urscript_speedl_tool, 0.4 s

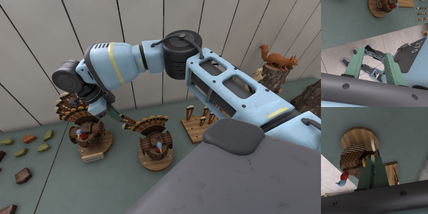R -167 353 338, 39 91 11, -27 0 96, 5. L -356 173 -59, 54 71 45, 84 -48 -24, 37. Base. Head -40 42. Camera 583, 0 66 75, 100 0 0

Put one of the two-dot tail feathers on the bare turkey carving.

speedl(in_tool([-0.002, 0.000, 0.003, 0.00, 0.00, 0.00]), a=5) # right
rq_move(255) # right
speedl(in_tool([0.000, 0.000, 0.000, 0.00, 0.00, 0.00]), a=5) # left
rq_move(168) # left
set_base([0.000, 0.000, 0.000])
set_head([0.00, 0.00])
